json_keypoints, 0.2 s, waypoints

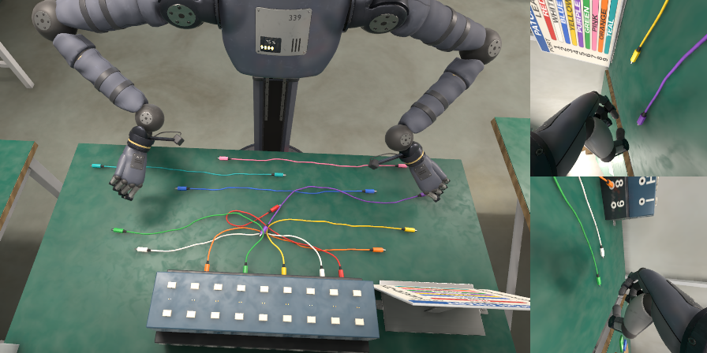R 366 -431 908, 17 -67 -72, 97 24 1, 10, tips 18 29 107, 17 65 108, 7 44 74, -10 41 66, -22 39 60. L 309 482 855, -18 67 -72, -97 -26 0, 9, tips 18 -30 106, 17 -65 108, 7 -43 74, -10 -41 66, -21 -39 60. Base. Camera 791 -37 1760, -49 1 -87, -2 100 2
{"right": {"points": [346.3, -350.4, 995.0, 351.8, -434.5, 908.3, 381.0, -427.5, 908.5], "thumb": [17.8, 29.3, 106.6], "index": [17.5, 64.7, 108.0], "middle": [6.6, 43.9, 74.2], "ring": [-9.9, 40.5, 65.8], "little": [-21.5, 39.2, 59.9]}, "left": {"points": [330.6, 401.9, 941.1, 295.1, 478.5, 854.6, 323.5, 486.1, 854.7], "thumb": [18.0, -29.6, 106.4], "index": [17.4, -64.8, 108.2], "middle": [6.7, -43.2, 73.7], "ring": [-9.8, -40.7, 66.0], "little": [-21.1, -38.9, 59.6]}, "base": [0.0, 0.0, 0.000]}

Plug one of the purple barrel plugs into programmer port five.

{"right": {"points": [346.3, -350.6, 994.8, 351.9, -434.7, 908.1, 380.9, -427.6, 908.3], "thumb": [17.4, 29.2, 106.9], "index": [16.8, 64.6, 107.8], "middle": [6.6, 44.0, 74.4], "little": [-21.4, 38.6, 59.6]}, "left": {"points": [332.8, 394.9, 916.6, 296.6, 471.2, 830.1, 324.9, 479.1, 830.2], "thumb": [18.5, -30.0, 106.7], "index": [17.1, -63.8, 108.1], "middle": [6.7, -43.2, 73.8], "little": [-20.8, -38.9, 59.7]}, "base": [-0.1, 0.0, 0.000]}
